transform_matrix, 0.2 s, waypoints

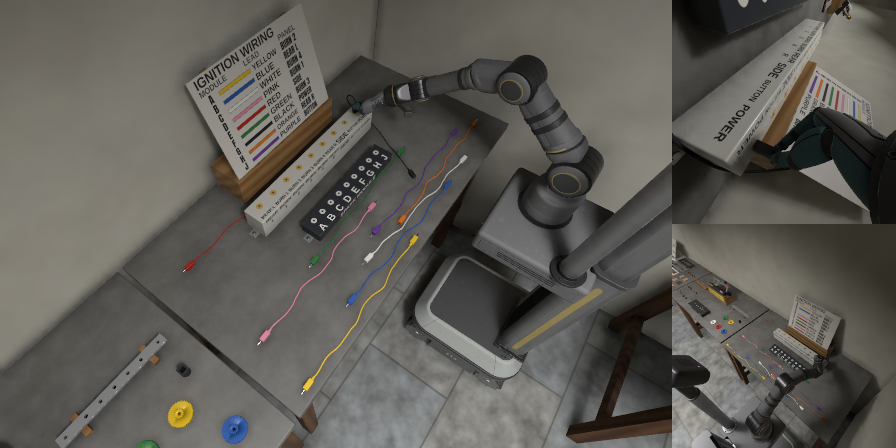R 692 11 970, 82 -21 -54, 26 97 1, 0, tips 10 30 105, 14 43 105, 6 37 58. Base. Camera 159 859 1873, 30 -43 -85, -81 -59 1
matrix: -0.514 0.258 0.818 0.692 0.147 0.966 -0.213 0.011 -0.845 0.011 -0.535 0.970; gripper: 0.000; thumb: 0.010 0.030 0.105; index: 0.014 0.043 0.105; middle: 0.006 0.037 0.058
base: 0.000 0.000 0.000

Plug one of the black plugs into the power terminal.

matrix: -0.533 0.263 0.804 0.693 0.145 0.965 -0.219 0.008 -0.834 0.000 -0.552 0.956; thumb: 0.014 0.041 0.102; index: 0.016 0.033 0.102
